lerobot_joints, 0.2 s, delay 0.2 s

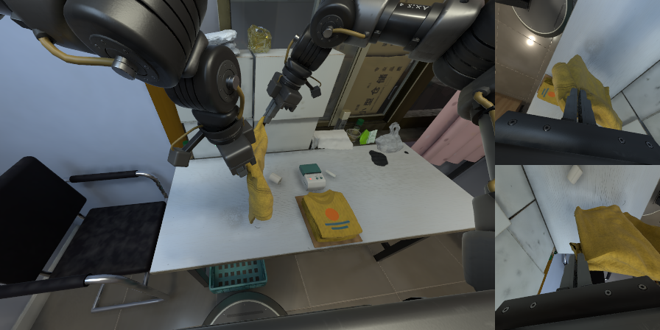R joints 119 25 -103 85 -64 31 59, 601 -115 376, 11 41 -91, -97 -14 -18, 3. L joints 132 8 -93 120 -62 23 142, 385 -18 375, 15 -21 -97, 93 36 7, 4. Torso joints 701. Base. Camera 131 -8 649, 70 -7 -71, -9 -100 0
{"right_j1.pos": 119.2, "right_j2.pos": 25.1, "right_j3.pos": -103.4, "right_j4.pos": 84.9, "right_j5.pos": -64.3, "right_j6.pos": 31.5, "right_j7.pos": 59.4, "right_grip.pos": 3, "left_j1.pos": 131.8, "left_j2.pos": 7.9, "left_j3.pos": -93.3, "left_j4.pos": 120.4, "left_j5.pos": -61.9, "left_j6.pos": 22.7, "left_j7.pos": 142.1, "left_grip.pos": 4, "t1.pos": 701.4, "forward.pos": 0.0, "left.pos": 0.0, "turn_left.pos": 0.0}

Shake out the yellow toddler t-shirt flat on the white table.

{"right_j1.pos": 114.3, "right_j2.pos": 24.3, "right_j3.pos": -105.8, "right_j4.pos": 85.5, "right_j5.pos": -59.5, "right_j6.pos": 28.7, "right_j7.pos": 56.4, "right_grip.pos": 1, "left_j1.pos": 127.8, "left_j2.pos": 1.0, "left_j3.pos": -94.9, "left_j4.pos": 119.7, "left_j5.pos": -61.8, "left_j6.pos": 19.9, "left_j7.pos": 146.0, "left_grip.pos": 2, "t1.pos": 702.5, "forward.pos": 0.0, "left.pos": 0.0, "turn_left.pos": 0.0}
